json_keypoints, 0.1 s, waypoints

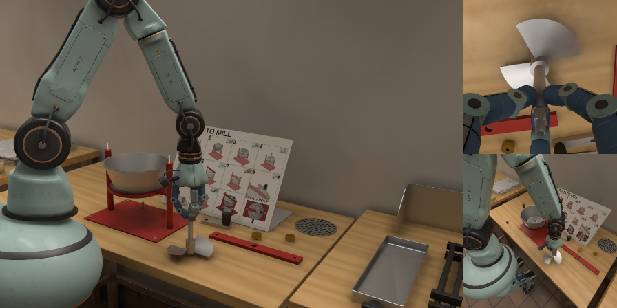R 237 -224 120, 1 0 -100, 65 76 0, 8, tips 0 -12 145, 10 6 146, -10 6 146. Base. Camera -696 -895 616, 83 49 -27, 51 -86 3
{"arm": {"points": [236.4, -223.7, 240.0, 228.2, -234.7, 120.0, 246.0, -213.7, 120.0], "thumb": [0.0, -11.8, 145.4], "index": [10.2, 5.9, 145.7], "middle": [-10.1, 6.3, 145.9]}, "base": [0.0, 0.0, 0.000]}

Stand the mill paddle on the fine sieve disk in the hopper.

{"arm": {"points": [236.1, -223.2, 264.4, 227.2, -235.7, 144.4, 246.9, -212.6, 144.4], "thumb": [0.0, 7.0, 133.9], "index": [-14.6, -8.2, 126.9], "middle": [14.9, -8.4, 126.9]}, "base": [0.6, 0.4, 0.000]}
